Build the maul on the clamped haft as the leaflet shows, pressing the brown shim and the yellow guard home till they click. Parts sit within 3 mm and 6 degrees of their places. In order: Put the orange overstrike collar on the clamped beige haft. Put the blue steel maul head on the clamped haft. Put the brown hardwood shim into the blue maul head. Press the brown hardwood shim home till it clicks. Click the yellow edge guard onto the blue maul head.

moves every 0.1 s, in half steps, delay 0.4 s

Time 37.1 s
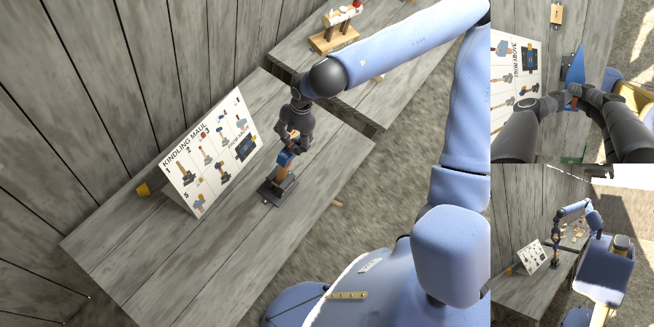C562 R551742398504600498582496444000t500490674i515501672m485516678e652629430

Ri500507502
R502496496502502501500i500504501e508498498
R503494495503506504500t500499500
R504490493503510504500
R504490493504512505500
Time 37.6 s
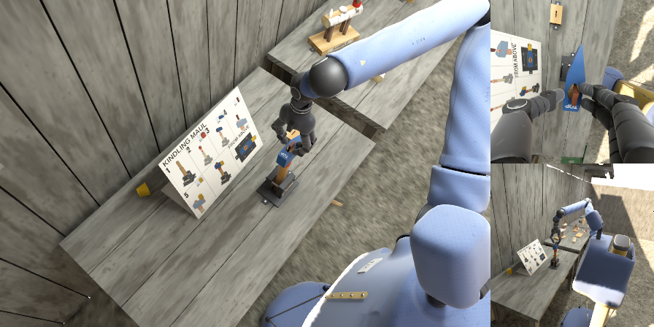C562 R551742398504600498582496443029t500474676i515523677m485527678e652629430

R503492495503510504500
hold
hold
hold
hold
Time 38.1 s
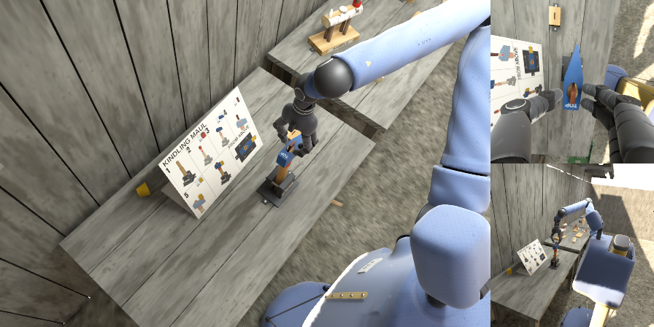C562 R552741398501600500578499438033t500471676i515527678m485527678e654629429

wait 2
Rt500504500i500497500m500496500
Rt500505500i500496500
Rm500495500
Rt500505500i500496500m500495500
Rt500505500i500496500m500496500
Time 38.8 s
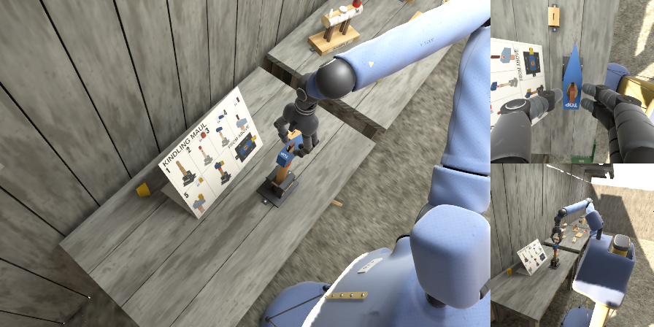C562 R552740398500600500577500436033t500472676i515527678m485527678e655629429

Rt500505500i500496500m500495500
Rt500505500i500496500m500495500
Rt500505500i500496500m500495500
Rt500505500i500496500m500495500
Rt500505500i500496500m500495500
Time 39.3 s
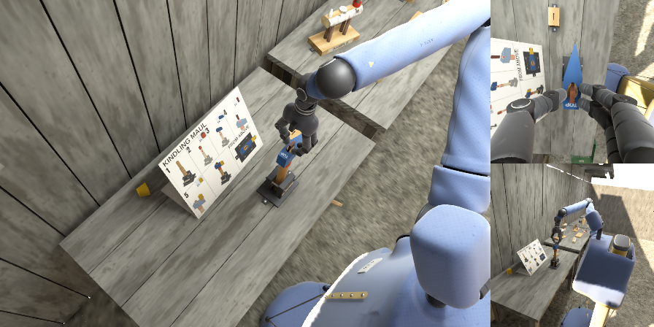C562 R552740398500600500577500436018t500480676i515521678m485520678e655629429

Rt500505500i500496500m500495500
Rt500499500i500496500m500500499
Ri500496501m500501500
R499498497t500509496i500496498m500493497
Rt500525488i500485493m500481492
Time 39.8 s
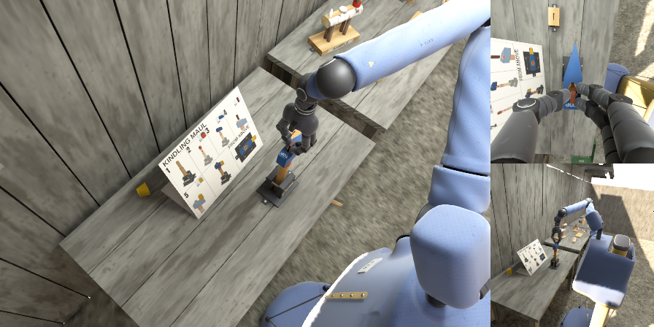C562 R552740398500600500577500436005t500486677i515515678m485513678e655629429

Rt500537478i500475486m500471486
Rt500538475i500470484m500468483
hold
Ri500471484
hold
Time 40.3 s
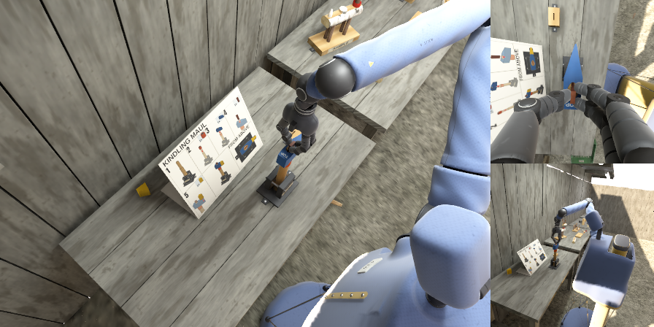C562 R552741398500600500577500436001t500489676i515512678m485512678e655629429

Rm500468483
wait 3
R502496496
hold
hold
R500498496
R500500496
R500506496
R502510496
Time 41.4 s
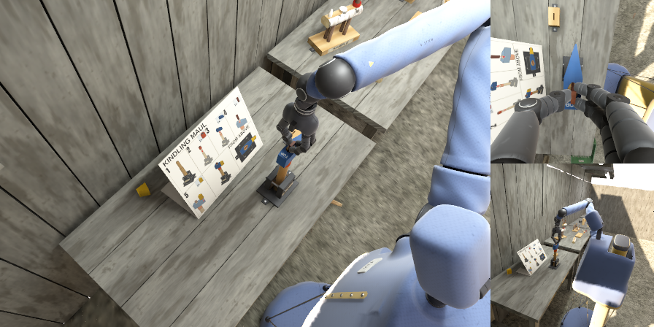C562 R552741398500600500577500436000t500490675i515512677m485512678e655629429

R502514496
R502520496
R502522496
R502522496
hold
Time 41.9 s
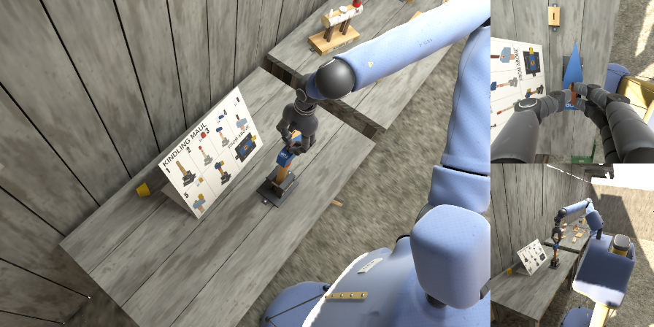C562 R552741397500600500577500436000t500490675i515512677m485512677e655629429

hold
R503514495
R503506495
R503500495
R503496495e506496497
R503494495e506494497
R503492495e504498500
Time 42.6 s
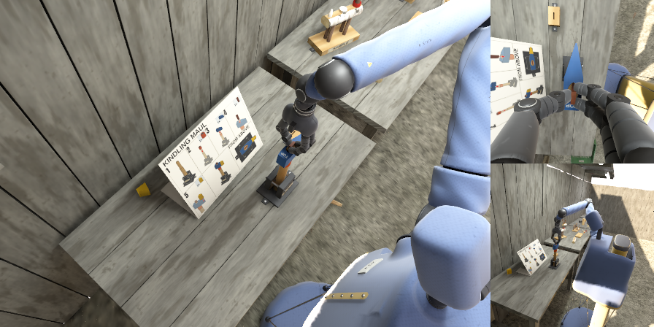C562 R552742398500600500577500436000t500490675i515511676m485512677e655630430

Re504502502
hold
hold
Rt500520490i500485494m500483493
R502496496t500501500i500499500m500499500
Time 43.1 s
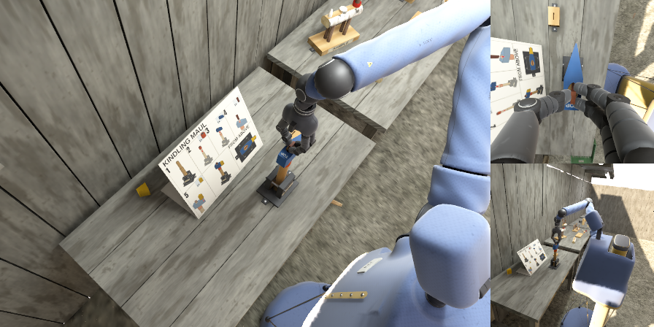C562 R552741398500600500577500436000t500490675i515511677m485512677e655629429

Rt500499500i500501500m500501500
R500494496t500498500i500503500m500503500
R500476496t500498499i500504500m500504500
R494456494t500493499i500508500m500508500
R465446490502502501500t500482499i500516500m500515500
R431446485502504501500t500476501i500522501m500521500
R409454480501504498500e420464472
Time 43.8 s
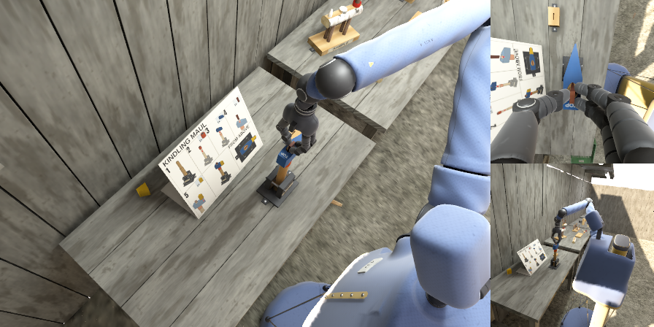C562 R552741397500600500577500436005t500486677i515513677m485514678e655629429

R401462478501504498500t500491501e412468470
R399468477500506500500e410478474
R401472478499506502500e412484477
R398480479499506502500e409490478
R396488478501506503500e405496478
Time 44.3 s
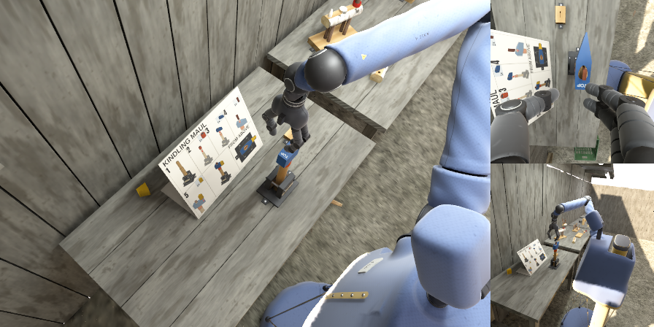C562 R539729395500600500576500435050t500463676i515535678m485535678e645621423

R395500475501506503500e402504479
R395508475501506503500e401510478
R399522477502506501500e401518480
R401530478501506503500e403526481
R402538479501508503500e405532482
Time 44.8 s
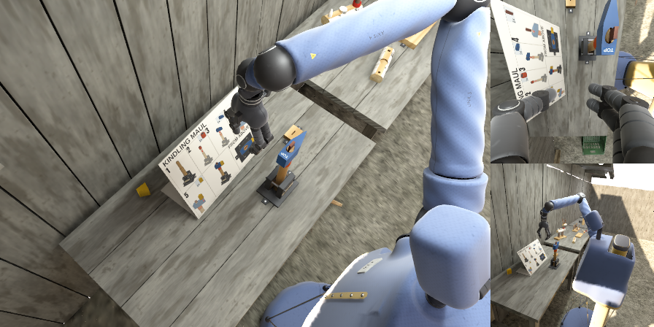C562 R511723389501600500572499431056t500460677i515538678m485538678e618616415

R405542482501508503500e405536482
R404544484501506503500e406538481
R405544487501506503500e409540475
R402542488501506503500
R401540489501506503500
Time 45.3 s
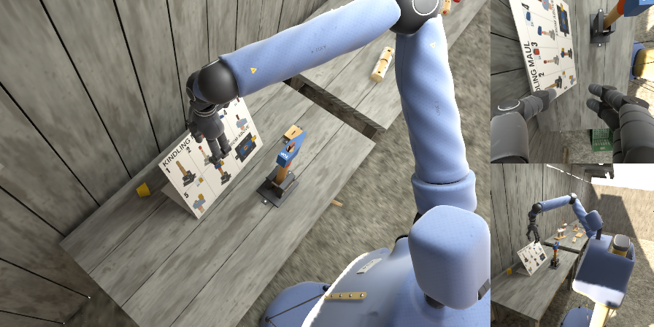C562 R483729384501600500567500426056t500460677i515538678m485538678e591620407

R402540492501506503500
R404544493502506501500
R406550497502506501500
R410556501501506503500
R420566509501508503500
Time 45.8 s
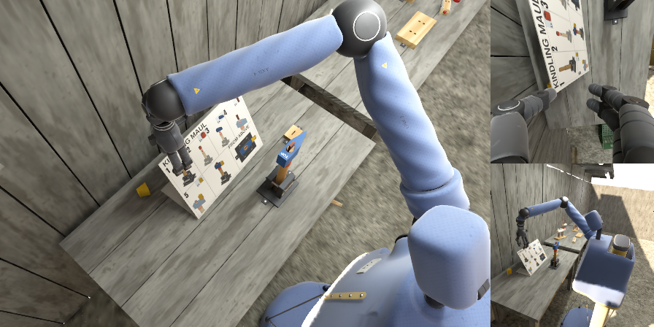C562 R456741380501600500563499423056t500460677i515538678m485538678e565630399

R431576515503508504500
R448588517503508504500e444574486
R463598521502508501500e456576497
R480602521502506501500e466576509
R490606518501504503500
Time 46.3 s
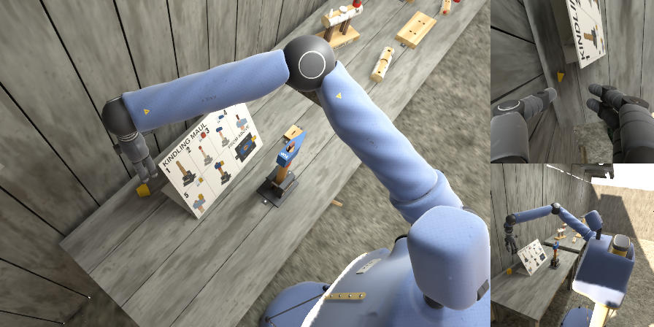C562 R431756380501600499558499419056t500460677i515538678m485538678e542646388

R499604515
R502596513
R504574505502502501500e486564517
R503550499e491556516
R503522499502500501500e493534508
